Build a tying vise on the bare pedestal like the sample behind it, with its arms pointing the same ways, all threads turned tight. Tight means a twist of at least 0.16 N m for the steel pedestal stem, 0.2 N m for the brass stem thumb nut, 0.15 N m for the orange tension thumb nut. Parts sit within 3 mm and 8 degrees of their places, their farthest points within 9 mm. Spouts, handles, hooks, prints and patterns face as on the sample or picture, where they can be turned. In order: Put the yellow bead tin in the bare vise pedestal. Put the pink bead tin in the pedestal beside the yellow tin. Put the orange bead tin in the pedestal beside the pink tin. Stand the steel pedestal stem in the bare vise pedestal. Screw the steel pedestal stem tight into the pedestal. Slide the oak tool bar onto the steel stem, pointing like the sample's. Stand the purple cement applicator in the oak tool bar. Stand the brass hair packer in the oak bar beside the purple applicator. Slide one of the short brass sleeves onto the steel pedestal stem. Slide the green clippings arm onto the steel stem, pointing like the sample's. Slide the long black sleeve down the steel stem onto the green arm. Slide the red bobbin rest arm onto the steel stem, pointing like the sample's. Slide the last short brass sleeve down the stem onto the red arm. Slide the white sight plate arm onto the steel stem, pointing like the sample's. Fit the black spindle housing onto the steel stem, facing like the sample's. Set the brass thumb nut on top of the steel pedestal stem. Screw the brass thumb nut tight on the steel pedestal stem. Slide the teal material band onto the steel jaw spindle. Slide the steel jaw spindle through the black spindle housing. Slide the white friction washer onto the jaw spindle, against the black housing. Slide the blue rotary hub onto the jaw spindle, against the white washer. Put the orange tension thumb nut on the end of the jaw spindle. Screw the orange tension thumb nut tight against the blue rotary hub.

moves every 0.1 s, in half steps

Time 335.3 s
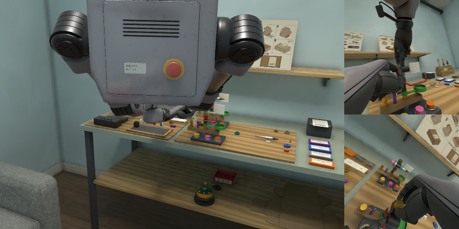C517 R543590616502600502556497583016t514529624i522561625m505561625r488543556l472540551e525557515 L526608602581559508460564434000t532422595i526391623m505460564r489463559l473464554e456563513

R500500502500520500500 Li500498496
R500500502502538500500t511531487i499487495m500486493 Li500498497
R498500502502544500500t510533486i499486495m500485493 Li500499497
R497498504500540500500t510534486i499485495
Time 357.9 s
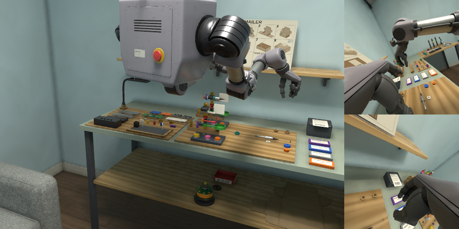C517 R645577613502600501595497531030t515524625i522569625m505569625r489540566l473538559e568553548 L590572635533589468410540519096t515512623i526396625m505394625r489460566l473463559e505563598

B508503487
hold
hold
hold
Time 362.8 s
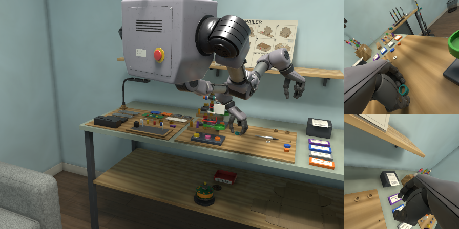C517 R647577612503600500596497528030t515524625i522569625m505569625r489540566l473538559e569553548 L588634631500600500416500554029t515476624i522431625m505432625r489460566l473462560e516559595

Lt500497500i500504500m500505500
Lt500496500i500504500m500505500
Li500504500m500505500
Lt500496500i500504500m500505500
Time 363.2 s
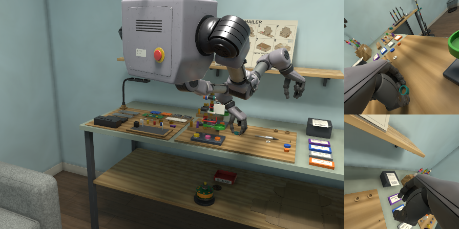C517 R647577612503600500596497528030t515524625i522569625m505569625r489540566l473538559e569553548 L588634631500600500416500554022t515474624i522436625m505437626r489460566l473462560e516559595

Lt500501500i500504500m500500499
Li500505500
Lt500498500i500500499m500502499
Lt500492499i500501499m500505499r500500499l500500499
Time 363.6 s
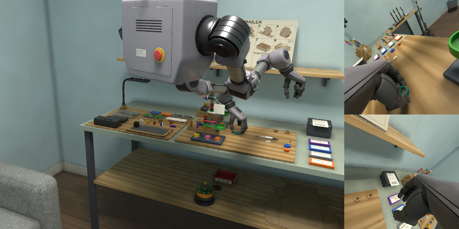C517 R648577612503600500596497528030t515524625i522569625m505569625r489540566l473538559e569553548 L589634631500600500416500554022t515475625i522438625m505438625r489460566l473462560e516559594

Lt501489498i500502499m500506499r500500497l500500497
Li500504499
Lt501490497r500500497l500500497
Lm500506498r500500497l500500498
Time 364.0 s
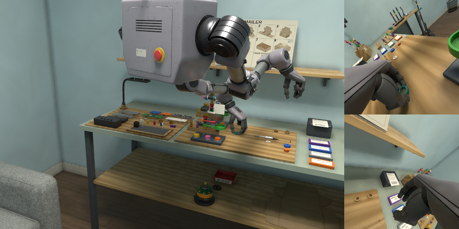C517 R647577612503600500596497528030t515524625i522569625m505569625r489540566l473538559e569553548 L588634631500600500416500554020t515473624i522438625m505439626r489460562l473462556e516559595

Lt500490498l500500498
Lr500500497l500500498
R498504500500498500500 Lt500489498i500504499l500499498
R490520501500486500500 Lr500499497l500499498
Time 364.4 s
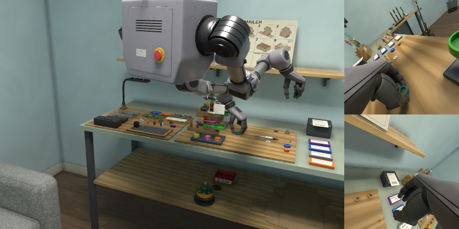C517 R647578612503600500595497530030t515524625i522569625m505569625r489540566l473538559e569554548 L588634631500600500416500554020t515473625i522438625m505439626r489460559l473462553e516559594

R479542503500472500500 Lm500506497l500499498
R469568506500460502500 Lm500507497r500499498l500499498
R463584507500456502500 Lt501488497r500499498
R461592504500456502500 Ll500499499
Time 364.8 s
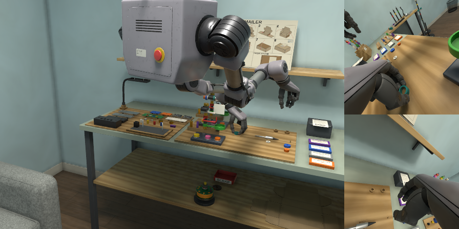C517 R640592613501600500583499556030t515524625i522569625m505569625r489540566l473538559e565561544 L588634631500600500416500554020t515473624i522438625m505439625r488458556l472461551e516559595

R463594505500456500500 Li500505499r500499499
R463596505500456500500
R463596505500456502500
R465594505500456502500
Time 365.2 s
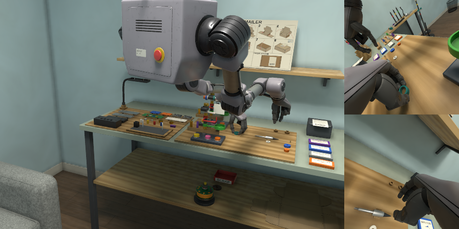C517 R633612614501600500561500579030t515524625i522569625m505569625r489540566l473538559e562567538 L588634631500600500416500554019t515473624i522438625m505439625r488457556l472460551e516559595

R469588504500456502500
R477574503500462502500
R488552502500472500500
R494526501502484500500
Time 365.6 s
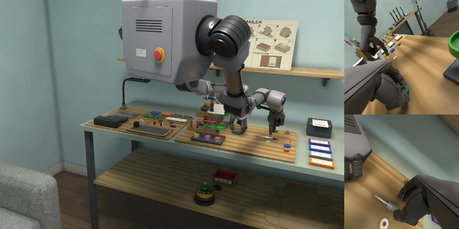C517 R628626615500600500540500592030t515524625i522569625m505569625r489540566l473538559e564568536 L588634631500600500416500554019t515473624i522438625m505439625r488457556l472460551e516559595

hold
R500500500500500500500
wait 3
R500500500
hold
hold
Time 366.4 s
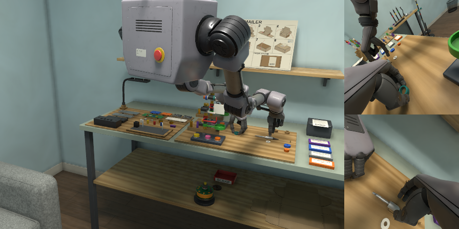C517 R628627615500600500539500592030t515524625i522569625m505569625r489540566l473538559e564568535 L588634631500600500416500554019t515473624i522438625m505439625r488457556l472460551e516559595

R500514500
R502528498
R502532498
R502528498
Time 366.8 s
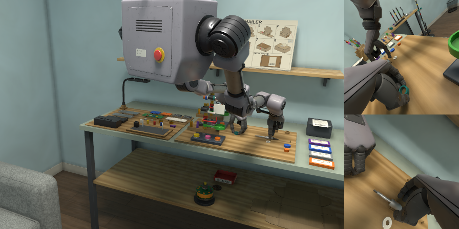C517 R629631615500600500539500592030t515524625i522569625m505569625r489540566l473538559e565568536 L588634631500600500416500554019t515473624i522438625m505439625r488457556l472460551e516559595

R500520498500498500500
hold
R500500500500500500500
hold
hold
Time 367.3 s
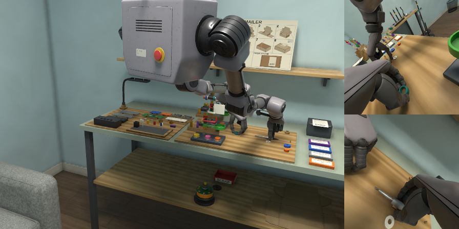C517 R629633614500600500539500592030t515524625i522569625m505569625r489540566l473538559e566567536 L588634631500600500416500554019t515473624i522438625m505439625r488457556l472460551e516559595

Rt500502500i500498500m500498500
Rt500505500i499495500m500495500
Rt500505500i499494500m500495500
Rt500505500i499494500m500495500
Rt500505500i500499500m500495500
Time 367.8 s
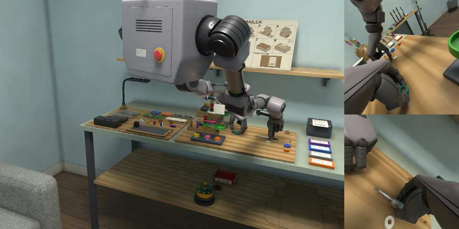C517 R629633614500600500539500592019t515529625i522564626m505564625r489540566l473538559e566567536 L588634631500600500416500554019t515473624i522438625m505439625r488457556l472460551e516559595

Rt500504500m500495500 Li500504499m500508497
Rt500505500m500494500
Rt500502499i500497499m500499499
Rt501506498i500495499m500497498r500500499l500500499
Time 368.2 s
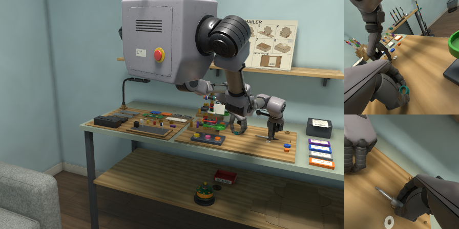C517 R629633614500600500539500592015t515532625i522564626m505560626r489540566l473538559e566567536 L588634631500600500416500554019t515473624i522438625m505439625r488457556l472460551e516559595

Rt501510496i499493498m500495497r500500497l500500497
Rt501512496
Rm500494497r500500497l500500498
Rt501510497r500500497l500500498
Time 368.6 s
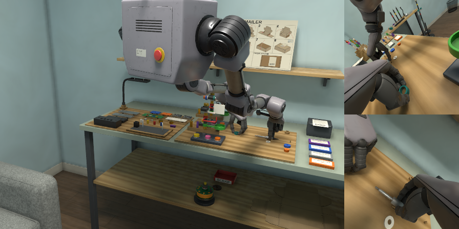C517 R629633614500600500539500592012t515534624i522561625m505560625r489540563l473538556e566567536 L588634631500600500416500554019t515473624i522438625m505439625r488457556l472460551e516559595

Rl500500498
Rr500500497l500500498
R500502498
R507502495r500501497l500501498
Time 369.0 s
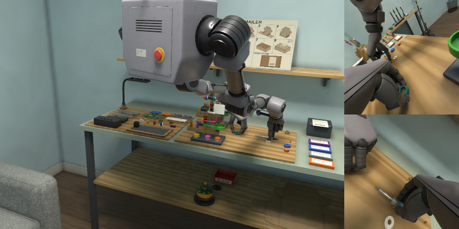C517 R629633614500600500539500592012t515534624i522561625m505560625r489540559l473538554e566567536 L588634631500600500416500554019t515473624i522438625m505439625r488457556l472460551e516559595

R513502492
R520502491
R520502491t500510497r500501499l500501498
R520502491
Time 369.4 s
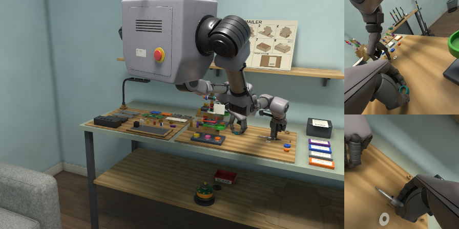C517 R632633613500600500539500592012t515534624i522561625m505560625r488542557l472539552e568567535 L588634631500600500416500554019t515473624i522438625m505439625r488457556l472460551e516559595

R520502491
R513502494r500501499l500501499
hold
hold
hold
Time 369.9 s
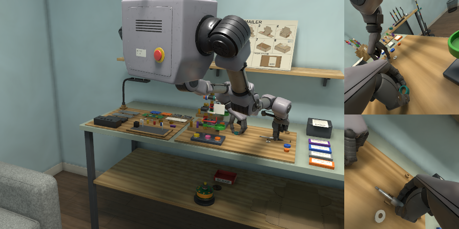C517 R634633612500600500539500592012t515534624i522561625m505560625r488543556l472540550e570566535 L588634631500600500416500554019t515473624i522438625m505439625r488457556l472460551e516559595

Rt500505499i500498500m500497499
Rt499500500i500499500m500499500
Rt500499500i500501500m500501500
R500502498
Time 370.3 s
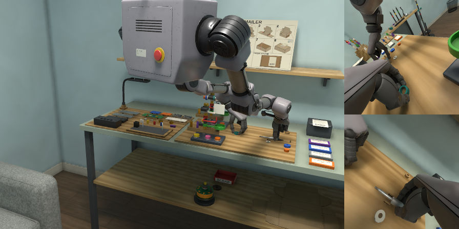C517 R634633612500600500539500592015t515532624i522562625m505561625r488543556l472540550e570566535 L588634631500600500416500554019t515473624i522438625m505439625r488457556l472460551e516559595

Rt500499500i500501500m500501500
Ri500501500m500502500
Rt500497500i500504500m500504500 Lm500509496
hold
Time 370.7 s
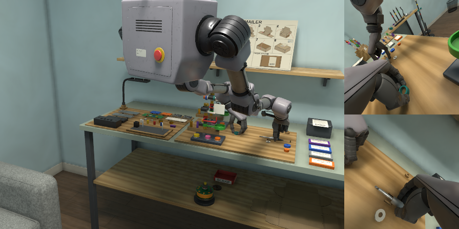C517 R634634612500600500539500592020t515530624i522565625m505564625r488543556l472540550e570566535 L588634631500600500416500554019t515473624i522438625m505439625r488457556l472460551e516559595

Rt500497500i500502500m500503500r500499503l500499502
Rr500498506l501498505
Rm500501500r500497507l501497506
Rt500499500r500499505l500498505
